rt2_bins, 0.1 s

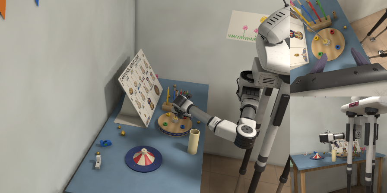R 575 46 975, -9 -62 -78, -99 17 -2, 76. Base. Camera 508 1432 1912, 18 -84 -51, -97 -23 3

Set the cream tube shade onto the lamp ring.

0 118 142 129 133 127 121 78 128 128 128
